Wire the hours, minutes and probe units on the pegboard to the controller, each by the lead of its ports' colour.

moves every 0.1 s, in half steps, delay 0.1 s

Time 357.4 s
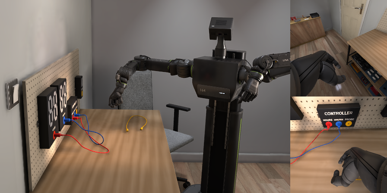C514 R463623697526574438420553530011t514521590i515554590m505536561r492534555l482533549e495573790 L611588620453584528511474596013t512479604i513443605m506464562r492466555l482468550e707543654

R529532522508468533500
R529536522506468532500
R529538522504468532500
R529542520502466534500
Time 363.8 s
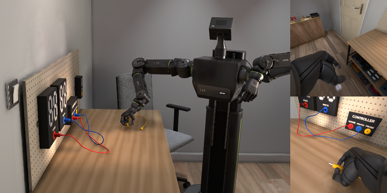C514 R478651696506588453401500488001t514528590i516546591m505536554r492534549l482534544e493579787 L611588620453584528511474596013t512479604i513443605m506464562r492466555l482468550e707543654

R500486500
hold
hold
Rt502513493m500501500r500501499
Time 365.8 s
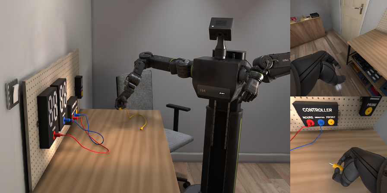C514 R467632717507581442420539545002t515528590i516546591m505538553r492535547l482535543e503570801 L611588620453584528511474596013t512479604i513443605m506464562r492466555l482468550e707543654

R464480562487538481500
R464480564485538481500
R462482564485538481500
R462484564483540483500e528498526
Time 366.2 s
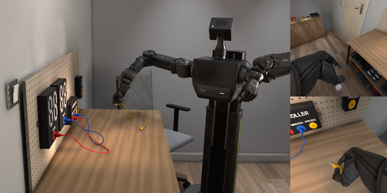C514 R461629726503576435435550557002t515528590i516546591m505538553r492535547l482535543e508567807 L611588620453584528511474596013t512479604i513443605m506464562r492466555l482468550e707543654

R460484564481538485500e528502526
R458486566481538485500
R456486565481538487500
R454488565481540487500
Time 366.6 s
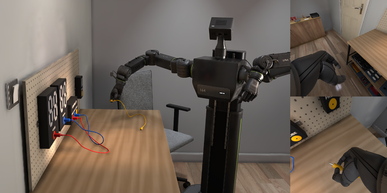C514 R453626738493568427458564564002t515528590i516546591m505538553r492535547l482535543e513567811 L611588620453584528511474596013t512479604i513443605m506464562r492466555l482468550e707543654

R452488565479540489500
R448488565477540491500
R444488565476538493500
R440490564476538493500
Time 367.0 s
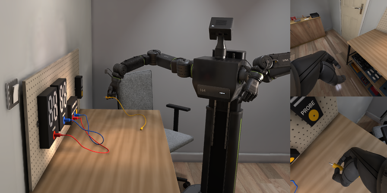C514 R443624749480559422478575562002t515528590i516546591m505538553r492535547l482535543e516567814 L611588620453584528511474596013t512479604i513443605m506464562r492466555l482468550e707543654

R432492562476540495500
R424494559478538495500e487520491
R419494549482532497500
R421496539488522499500
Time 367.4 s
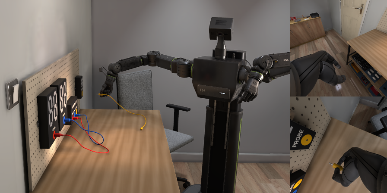C514 R430623760464549421494584554002t515528590i516546591m505538553r492535547l482535543e516569814 L611588620453584528511474596013t512479604i513443605m506464562r492466555l482468550e707543654

R432498526494512500500
R447500515
R464500506
R478500501
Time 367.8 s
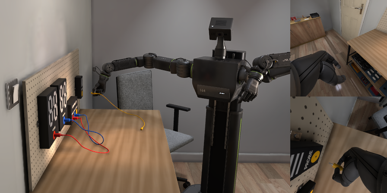C514 R418622764459546421499586551002t515528590i516546591m505538553r492535547l482535543e509572809 L611588620453584528511474596013t512479604i513443605m506464562r492466555l482468550e707543654

R490498499500500502500
R496498500
hold
hold
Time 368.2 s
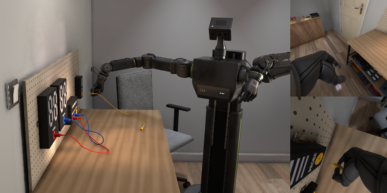C514 R416623764458545421499586550002t515528590i516546591m505538553r492535547l482535543e507572807 L611588620453584528511474596013t512479604i513443605m506464562r492466555l482468550e707543654

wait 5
R504498500
hold
hold
R504496502
hold
hold
R492500500
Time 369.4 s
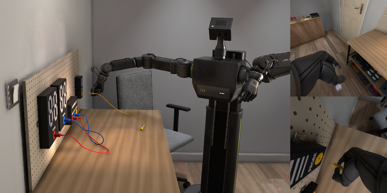C514 R416622764458545421499586551002t515528590i516546591m505538553r492535547l482535543e507572807 L611588620453584528511474596013t512479604i513443605m506464562r492466555l482468550e706543654

R480500499500498498500
R472502498500496498500
R472500498500496498500
R478500499
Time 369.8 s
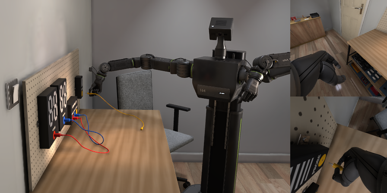C514 R413623764460546421499586551002t515528590i516546591m505538553r492535547l482535543e505573804 L611588620453584528511474596013t512479604i513443605m506464562r492466555l482468550e707543654

R484498499500498500500
R492498500
hold
R500498502500500500500
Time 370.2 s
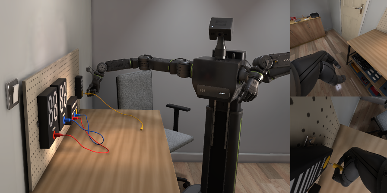C514 R410623763461546420498586550002t515528590i516546591m505538553r492535547l482535543e502574800 L611588620453584528511474596013t512479604i513443605m506464562r492466555l482468550e707543654

hold
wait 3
R502498500
R500498500
hold
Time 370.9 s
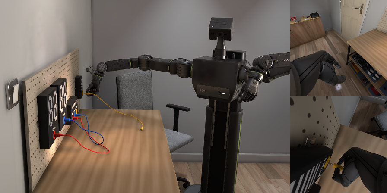C514 R409623763461546420499586550002t515528590i516546591m505538553r492535547l482535543e501574800 L611588620453584528511474596013t512479604i513443605m506464562r492466555l482468550e707543654

R498498500
hold
R498498500
R498498500
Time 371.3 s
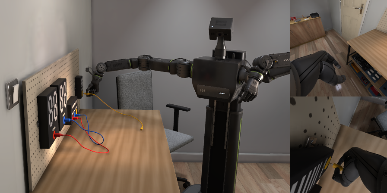C514 R409623763461546420499586551002t515528590i516546591m505538553r492535547l482535543e501574799 L611588620453584528511474596013t512479604i513443605m506464562r492466555l482468550e707543654

R498498500
R498498500
R498498502
R498498502
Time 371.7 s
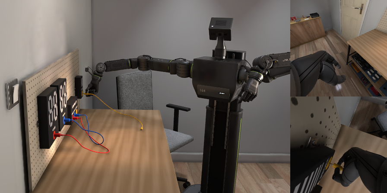C514 R408623763461546420499586550002t515528590i516546591m505538553r492535547l482535543e500574798 L611588620453584528511474596013t512479604i513443605m506464562r492466555l482468550e707543654

hold
hold
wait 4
R498496500
R496496500
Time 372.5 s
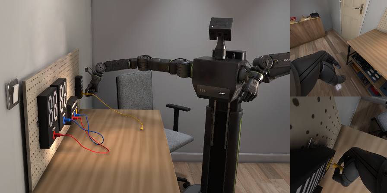C514 R407623763461546420499586551002t515528590i516546591m505538553r492535547l482535543e500574798 L611588620453584528511474596013t512479604i513443605m506464562r492466555l482468550e707543654

R494496500
R492496502
R492498500
R492498500
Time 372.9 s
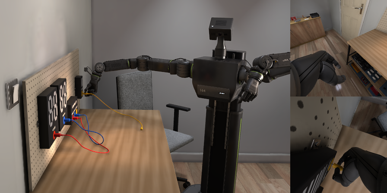C514 R406623763461546420499586550002t515528590i516546591m505538553r492535547l482535543e499574797 L611588620453584528511474596013t512479604i513443605m506464562r492466555l482468550e707543654

R494498500
R494498500
hold
hold
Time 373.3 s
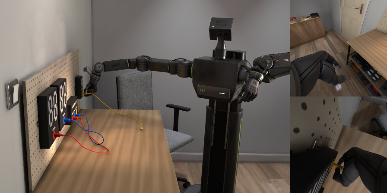C514 R405623763461546420499586550002t514528590i516546591m505538553r492535547l482535543e498575795 L611588620453584528511474596013t512479604i513443605m506464562r492466555l482468550e707543654

hold
hold
Rt504513493i503488493r499501500
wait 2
R498498500t503516491i503486491
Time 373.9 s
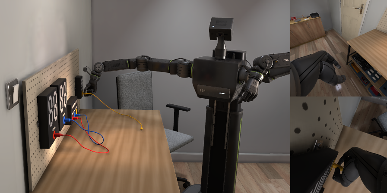C514 R405623763461546420499586550002t515528590i515546592m505538553r491536547l482535543e498575795 L611588620453584528511474596013t512479604i513443605m506464562r492466555l482468550e707543654

R496498502i503485490
R494498500
R492498500
R492498500
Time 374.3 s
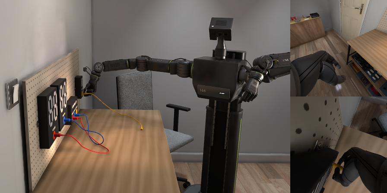C514 R405623763461546420498586551001t515528590i516547592m505538553r491536547l482535543e497575794 L611588620453584528511474596013t512479604i513443605m506464562r492466555l482468550e707543654

R492498502
R492498502
hold
hold
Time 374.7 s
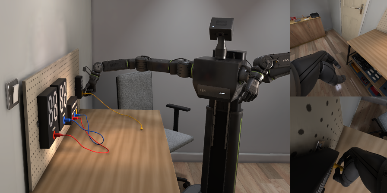C514 R404623763461546420499586551001t514529590i516547592m505538553r491536547l482535543e497575793 L611588620453584528511474596013t512479604i513443605m506464562r492466555l482468550e707543654

R494498500
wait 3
R498498500t503508496i502491495
R500498500t500499500i500499500
Ri500501500
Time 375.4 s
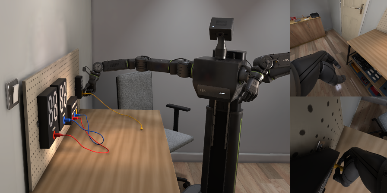C514 R404623763461546420499586551001t514529590i516547592m505538553r491536547l482535543e496575793 L611588620453584528511474596013t512479604i513443605m506464562r492466555l482468550e707543654

R502498500t500498500i498501499
R510498501t500498500i499502499
R518498501t500497500i499502500
R524496501t500494501i499508499m500499503r500498502l500500501
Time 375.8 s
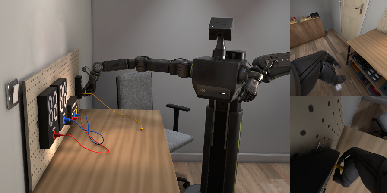C514 R404623763461546420499586550005t514526590i516549592m505538553r491536547l482535543e497575794 L610588620453584528511474596013t512479604i513443605m506464562r492466555l482468550e706543654

R528496502t500496501i498506500m500498506r500498503l500498505
R526496502t501499500i499504499m500498506r500499506l500499503
R522496501t501502500m500499506r500499505
R514496501m500500504l501500501
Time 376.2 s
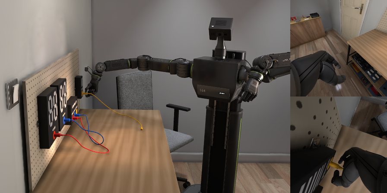C514 R408623763461546420499586551012t514522590i514556592m505536558r491534551l481533546e500574798 L611588620453584528511474596013t512479604i513443605m506464562r492466555l482468550e707543654

R510498501r500500502
Rr500500502
Rl500500501
Rl500500501
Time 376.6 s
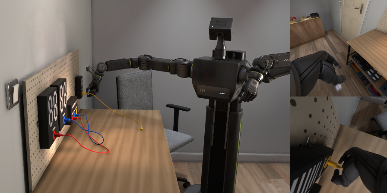C514 R409623763461546420499586551010t514524590i514555591m505536562r491534554l482533547e501574800 L611588620453584528511474596013t512479604i513443605m506464562r492466555l482468550e706543654

Rm500500501l500500501
Rl500500501
Rl500500501
hold
hold
Rt500497500i500502500l501500501
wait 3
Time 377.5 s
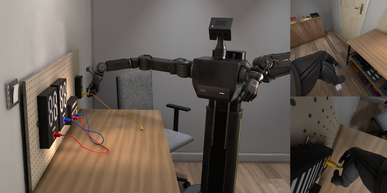C514 R409623763461546420499586551013t514521590i514557591m505536562r491534555l482533550e501574800 L611588620453584528511474596013t512479604i513443605m506464562r492466555l482468550e707543654

hold
R504496502
R506496502
R506496504
R508494506
R509492511
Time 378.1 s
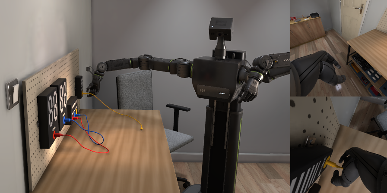C514 R410622764461546420499586551013t514521590i514557591m505536562r491534556l482533550e502574800 L611588620453584528511474596013t512479604i513443605m506464562r492466555l482468550e707543654

R511488517
R513484523
R520478529
R532470530498502500500
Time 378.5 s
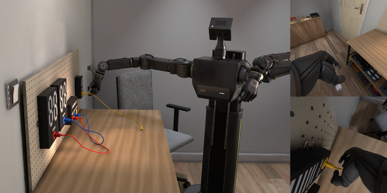C514 R411621767461546420499586551013t514521590i514557591m505536562r491534556l482533550e503573802 L611588620453584528511474596013t512479604i513443605m506464562r492466555l482468550e706543654

R548458533496506500500e549494549
R560446534492514500500
R564442534488518499500
R558448532486522499500
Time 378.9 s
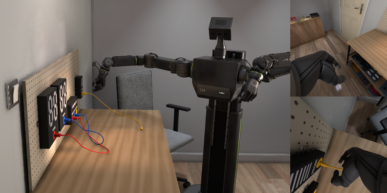C514 R419613772457544421501588548013t514521590i514557591m505536563r491534556l482533550e510572810 L610588620453584528511474596013t512479604i513443605m506464562r492466555l482468550e706543654

R545460525488518499500
R529472516490514499500
R518484507494510500500
R508492502496506500500
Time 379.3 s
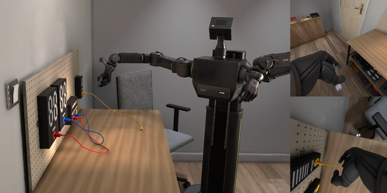C514 R426607776449539424506591542013t514521590i514557591m505536563r491534556l482533550e520570817 L611588620453584528511474596013t512479604i513443605m506464562r492466555l482468550e707542654

hold
hold
R502498500 B501500499
B504504496
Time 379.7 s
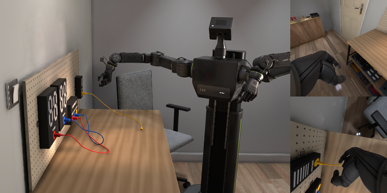C514 R426606777447538424507591541013t514521590i514557591m505536563r491534556l482533550e521570818 L611588620453584528511474596013t512479604i513443605m506464562r492466555l482468550e707542654

B510510489
B518517480
B526523471
B533529464
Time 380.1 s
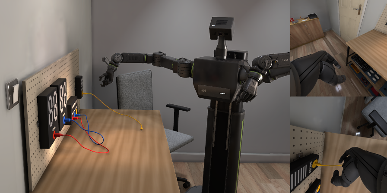C514 R429606778444538426509591540013t514521590i514557591m505536563r491534556l482533550e525570815 L607588614454584529515474596013t512479604i513443605m506464562r492466555l482468550e705543646

B539534458
B545538452
B549541447
B552544444
